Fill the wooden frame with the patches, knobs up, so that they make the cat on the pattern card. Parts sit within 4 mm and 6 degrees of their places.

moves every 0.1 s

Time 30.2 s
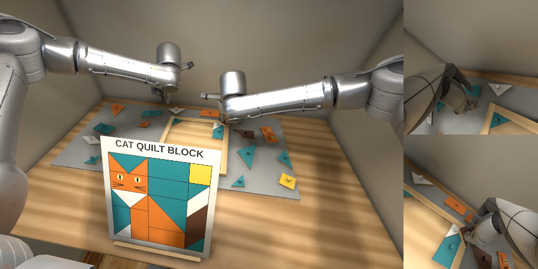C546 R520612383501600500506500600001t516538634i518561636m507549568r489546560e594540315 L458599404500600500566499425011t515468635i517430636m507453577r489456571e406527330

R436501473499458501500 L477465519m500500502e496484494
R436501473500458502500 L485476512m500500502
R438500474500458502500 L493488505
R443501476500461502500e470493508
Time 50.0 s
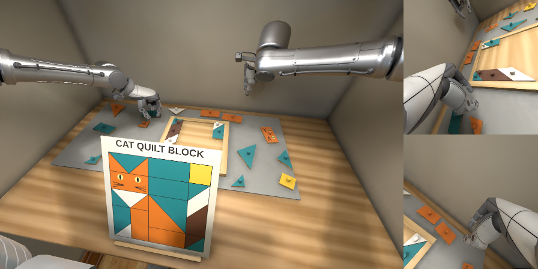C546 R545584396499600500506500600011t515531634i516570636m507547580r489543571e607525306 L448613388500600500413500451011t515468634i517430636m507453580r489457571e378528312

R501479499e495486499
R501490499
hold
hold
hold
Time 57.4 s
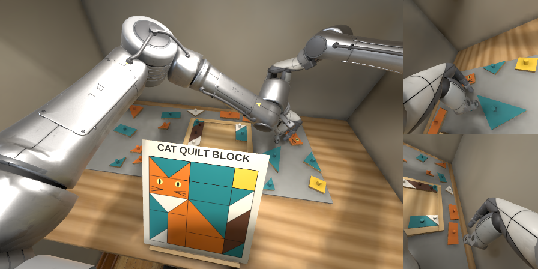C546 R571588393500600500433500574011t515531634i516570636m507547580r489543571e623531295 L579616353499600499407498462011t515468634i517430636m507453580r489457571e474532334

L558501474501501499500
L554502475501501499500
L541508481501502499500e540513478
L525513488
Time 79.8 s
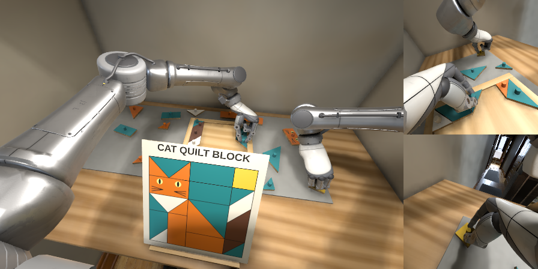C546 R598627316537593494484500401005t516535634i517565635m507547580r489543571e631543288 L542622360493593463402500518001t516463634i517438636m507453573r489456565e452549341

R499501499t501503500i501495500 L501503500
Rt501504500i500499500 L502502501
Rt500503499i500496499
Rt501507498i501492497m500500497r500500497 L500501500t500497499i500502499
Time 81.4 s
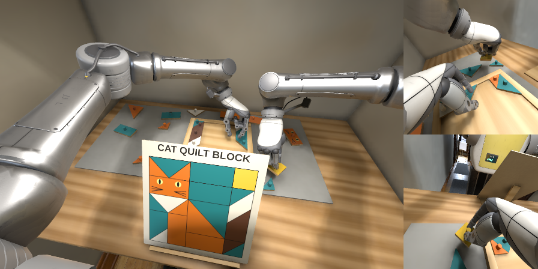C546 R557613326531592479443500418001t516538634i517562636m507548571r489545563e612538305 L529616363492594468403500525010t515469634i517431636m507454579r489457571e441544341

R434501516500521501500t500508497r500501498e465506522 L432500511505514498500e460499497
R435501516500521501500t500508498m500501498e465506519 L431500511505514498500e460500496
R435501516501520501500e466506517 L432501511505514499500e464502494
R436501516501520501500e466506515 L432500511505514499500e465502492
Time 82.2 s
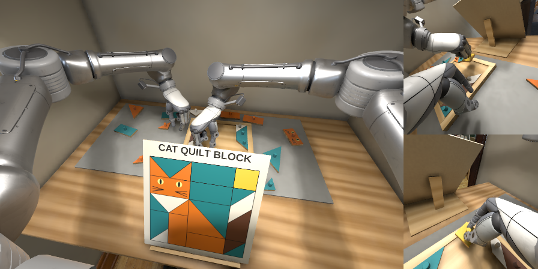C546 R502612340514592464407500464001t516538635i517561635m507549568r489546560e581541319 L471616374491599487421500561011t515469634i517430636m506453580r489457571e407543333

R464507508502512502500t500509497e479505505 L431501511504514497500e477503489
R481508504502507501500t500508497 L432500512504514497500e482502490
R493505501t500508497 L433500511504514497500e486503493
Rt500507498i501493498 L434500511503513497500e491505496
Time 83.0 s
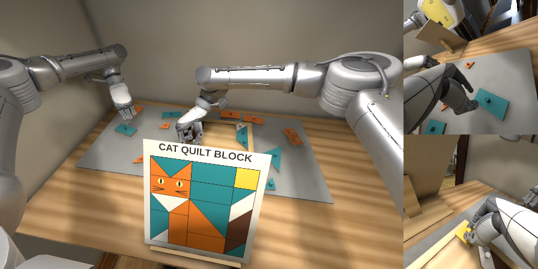C546 R491614343509593464403500475002t516537634i518562635m507548571r489545563e576542321 L418617385501600500447501585011t515469634i517430636m506453580r489457571e394547327

L492508500
hold
Rt500504499m500500502r500499501 L501500498
hold
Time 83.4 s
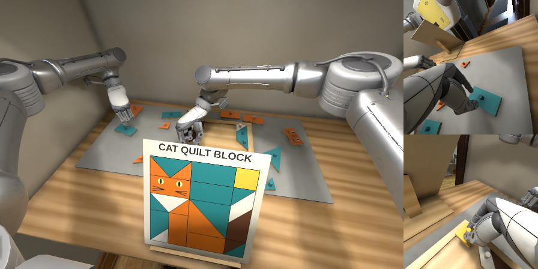C546 R491614343509593464403500475002t516537634i517562636m507548572r489545564e576542321 L416619385500600500449500586010t515469634i517430636m506453580r489457571e394548327

hold
hold
R502500498
hold
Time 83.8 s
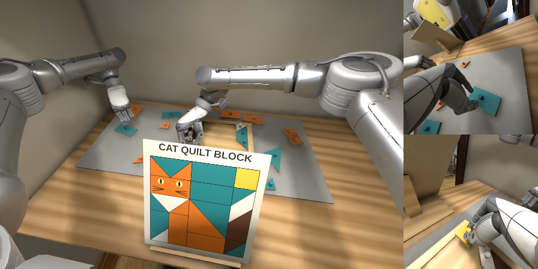C546 R491614343509593464403500475002t516537634i517562636m507548574r489544565e576542320 L416619385500600500449500586011t515469634i517430636m506453580r489457571e394548327

hold
hold
R501507499500504500500t500505499 L497507496
R501513499500506500500t500505499 L493514493t500498500i500502500
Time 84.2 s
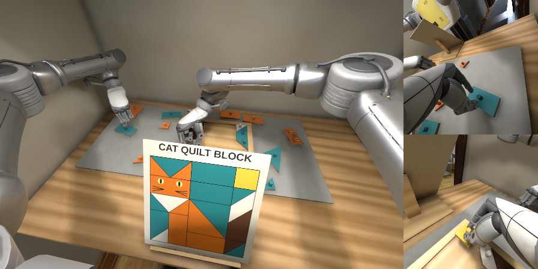C546 R491616343508593463402500479002t516537634i517562636m507548574r489544565e577542320 L415622385500600500449500586010t515469634i517430636m506453580r489457571e393549327

R501515499500504500500t500505499 L495515494t501495500i500505500
R500514499500502500500t500504499 L499512497t501495500i500506500
R501511498t500504499 L501508499t501495500i501506500
R501507498t500504499 L501504499t501495500i501506500
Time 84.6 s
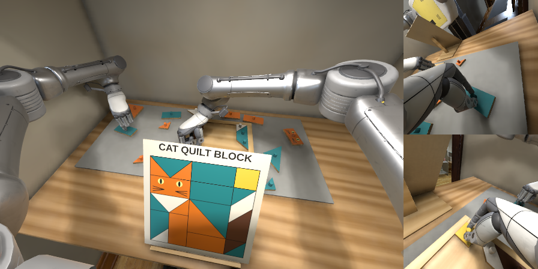C546 R491621343507593463402500482001t516537634i517562636m507548574r489544565e577546320 L414626384500600500449500586002t516463635i517436636m506453580r489457571e393552326

R499504498t499504499 Lt501495500i500502500
R497502498t499504499 Lt500498499i500504499
R497501498t499504499 Lt501493497i501508497m500500498r500500498
R498501498t500503499i501497499 Lt501491497i502510497m501500496r500500497
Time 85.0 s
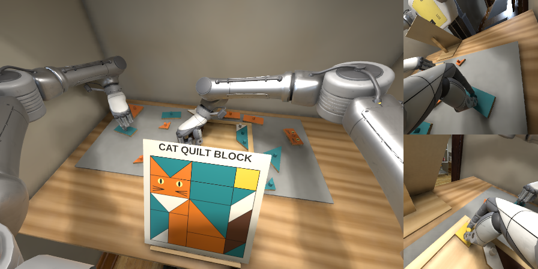C546 R490622343507593463402500482002t516537634i517562636m507548574r489544565e577546321 L414626384500600500449500586001t516463634i517438636m506453579r489457570e393552326

R499502498t500501500i500499500 Lt501491497r500500497
R500502498t500499500i500501500e496500501 L501499498t501490497m500500497r500500497
Re496498501 L501493498t501490497i501509497m500500497r500500497
R501501499t500499500i500501500 L502486498t501491498m500500497r500500497
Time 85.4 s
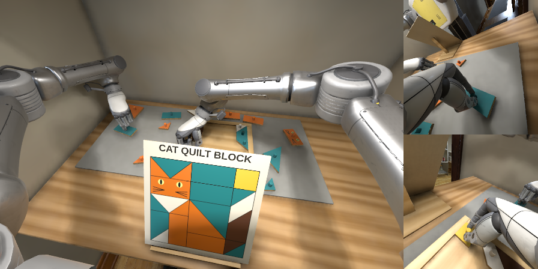C546 R490623342507593463402500482004t516536635i517563636m507548574r489544565e576547321 L414625384500600500449500586000t516462634i518438636m507453575r489457566e393552326

Rt500499500i500501500 L510477495t501491498m500500497r500499497
R501500498t499497500i499503500 L522472490500499500500t501491498m500500497r500499497
R501493498t499494500i499506500m500500502r500500502 L537475483500497500500e495482497
R504486498500499500500t499496500m500499503r500499504 L550482477500496500500t501491497m500500497r500499498e496484496
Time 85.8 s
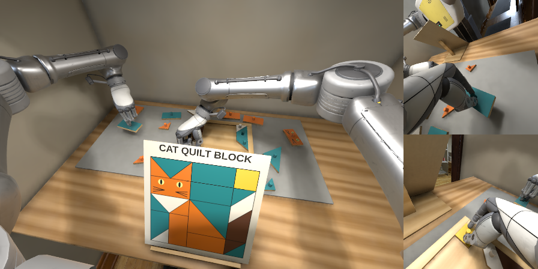C546 R490621342507593463402500481010t515531635i516567636m507548575r489544566e576546321 L426615379499600500446499584000t516462635i517438636m507453572r489456562e389544324

R514483495502494501500t500499500m500499504r500499504 L556490473500496499500e499489499
R527484491504488502500m499499503r500500503 L557496472499496499500t501491497m500499497r500499498e503495502
R544491483507484502500m499500502r500500502 L558499472499495499500e506497504
R557497477509483503500m500500502r500500502e547489485 L559500473500495499500e509498506
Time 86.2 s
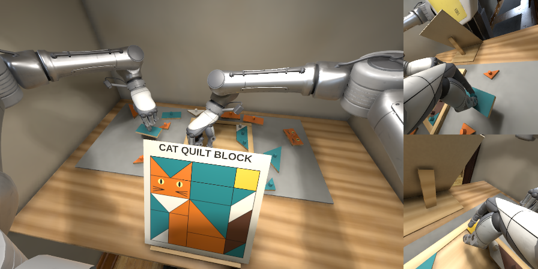C546 R504616338510596473407500464010t515532635i516569636m507547579r489544570e586541318 L450613367499600500441499581001t516462634i517438636m507452568r489454560e389540323

R564500472509482504500e554491479 L559500472500496499500e512499508
R566500471509482505500e555493474 L559500472500496499500e515500510
R567501471508482505500e555496469 L559501472500495499500e519499512
R566501472508482505500e552498465 L558501473500495498500e521499513
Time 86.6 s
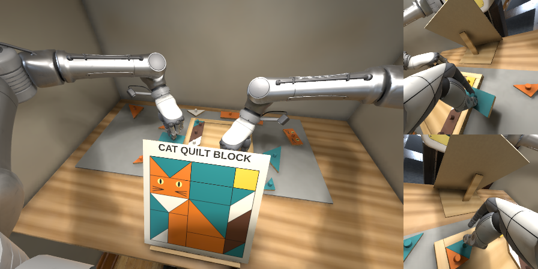C546 R532616326507599489420499440010t515532635i516570636m507547580r489543571e611537306 L475613356499600500436499577001t516462634i517438636m507452568r489454560e394539327

R564501473508482506500e549498462 L558500473500496498500e525499514
R560502474506483506500e544499461 L558501472500496499500e530499515
R547509479504486504500e531503470 L557501473500496499500e532499515
R531515486502491502500e517507482 L553501474500496499500e532500514
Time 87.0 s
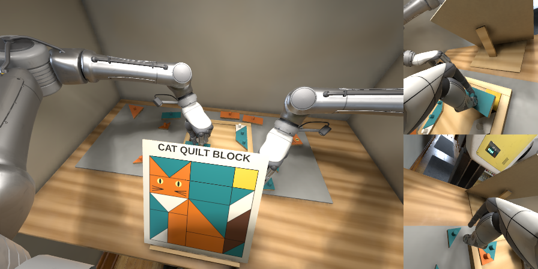C546 R554618318500600500435500424010t515532635i516570636m507547580r489543571e629537290 L499613345499600500432499573001t516462634i517438636m507452568r489454560e406538333

R514511494501496501500 L540504481500497499500e526501510
L525508487500498499500e519503507
R499501499 L512506493
hold
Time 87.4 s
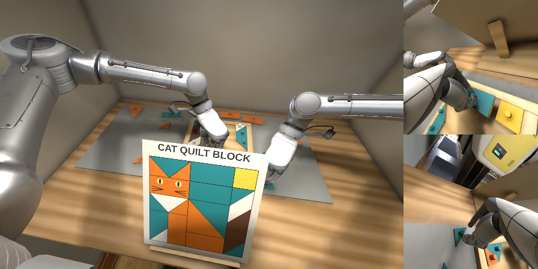C546 R556620317499600500437500423010t515532635i516570636m507547580r489543571e632538288 L509614340499600500430499571001t516462634i517438636m507452568r489454560e415538336

hold
hold
L500501500500499499500
hold
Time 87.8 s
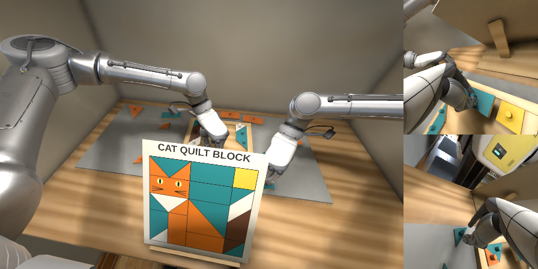C546 R556620317500600500437500423010t515532635i516570636m507547580r489543571e632538288 L509615340500600500429500571001t516462634i517438636m507452568r489454560e414538336

R499501500
R498501500
hold
hold
hold
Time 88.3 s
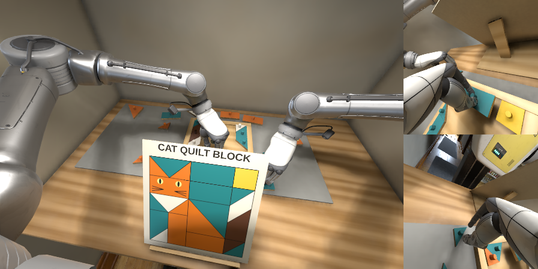C546 R556620317500600500437500423010t515532635i516570636m507547580r489543571e631538288 L509615340500600500429500571001t516462634i517438636m507452568r489454560e414539336

R502507496 L498507499500502500500
R504514494t500503500i500497500 L498514499
R503516495t501506500i501493500 L499516499501501500500
R501513498t501506500 L499513499
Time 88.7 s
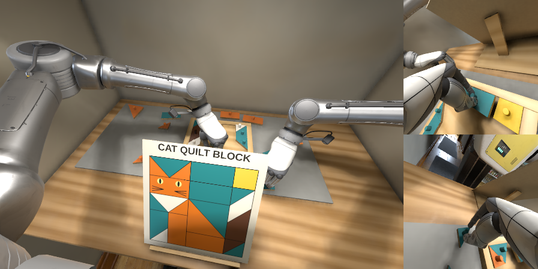C546 R557624315500600500436500423006t516534635i517567636m507547580r489543571e632541287 L508619340500600500431500572001t516462634i517438636m507452568r489454560e414542336

R500509499t501506500i501493500 L499510499
R499505499t501505500i501493500 L499508499
Rt500503499i500495499 L498505497
Rt501507497i501492496m500500498r500500498 L497502495
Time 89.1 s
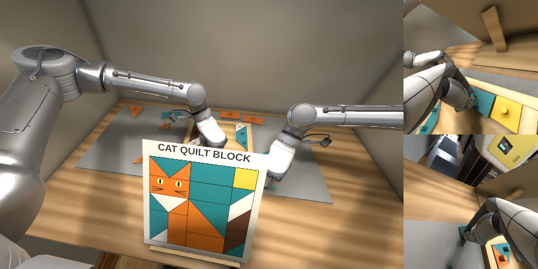C546 R557626315500600500437500423001t516537635i517562637m507547580r489543571e632542288 L508622340500600500431500572001t516462634i517438636m507452568r489454560e414544337

Rt501510497i501491496m500500496r500500497 L497501496
Rt501512497i502490497r500500497 L498501497t500494498i501507497r500499500
Rt501511497m500500497r500500497 L499502498t500498499i500502499
R500499499t501510497i502489497m500500497r500500497 L500502499t500501500i500499500r500501500
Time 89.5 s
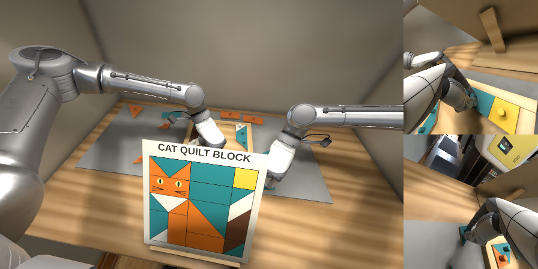C546 R557626315500600500437500423000t517539635i517562636m507547576r489544568e632542288 L507623339500600501431500572001t516463634i517438636m507452568r489454560e413544336

R500494499t501510497m500500497r500500497 L500502499r500501500
R499486499t501510497m500500497r500500497 Li500499500
R499478499t501510497m500500497r500501497e499486499 Lt500501500i500499500
R498474501e498481499 L499499499t500503500i500496500
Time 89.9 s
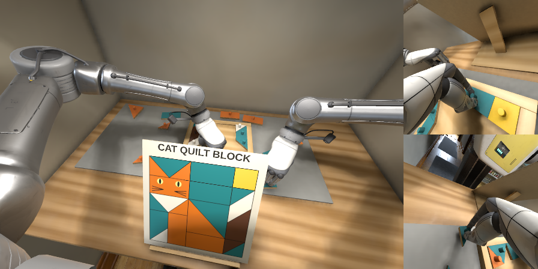C546 R557621315500600500437500423000t517539635i518562636m507547572r489544564e632539287 L507623339500600500431500572004t516464634i517437636m507452568r489455560e414544336

R493476504t501510497m500500497r500501497e494485504 L500493499t499507500i499491500m500500502r500501503
R485482508 L499487501t499505500i499494500m500503505r500501506
R473491515499502500500 L496484511499497500500t500502500m500501507r500501508e499490499
R461498521t501510497m500501498r499502499 L490485524499493500500t500499500m500500504r500501506e494490497
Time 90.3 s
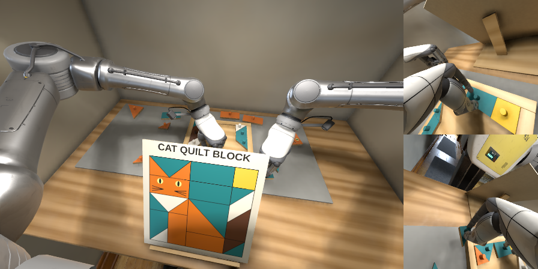C546 R550613320500600500436500423000t517539635i518562636m507547569r489545561e628535291 L507618341500600500429500571011t515470634i517430636m507454573r489456566e413541336

R452501526500503500500 L479491540500489500500m500500503r500501505e489497496
R447501529501503500500 L468497551500487500500m500500502e485504495
R445500530501503500500 L463500556500486500500m500500502e486505495
R445500530501503500500 L462501558501486500500m500500502e491506497
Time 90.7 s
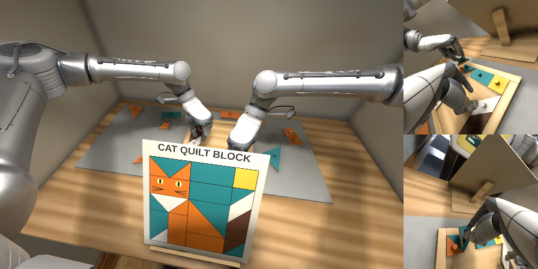C546 R529613332500600499433500426000t517539635i518562636m507548568r488547560e611537306 L495616362500600499418501557011t515469634i517430636m507454576r489457571e407541333

R447500529501503501500 L463501558501485501500m500500502e497505499
R447500529501503501500 L463501558501485501500m499500502e503506502
R448501529501503501500 L464500557501486501500m499500502e508509504
R451502527501503500500 L463500558501486501500m500499502e515512507
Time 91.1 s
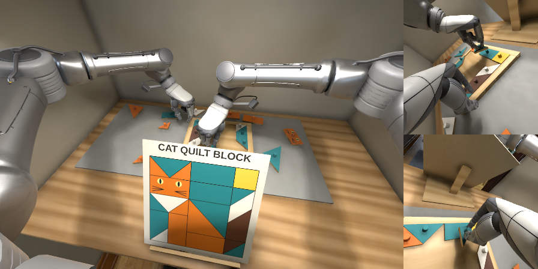C546 R506612345500600499430499429000t517539635i518562636m507548568r488547560e589541317 L479615388500600499407501537011t515469634i517430636m507454579r489457571e406544333

R463504520502503500500 L464501556501486501500e523511510
R477507513502502501500 L467502553501486501500m500499501e532512512
R491506505 L477508539501490501500
L486514524501494501500
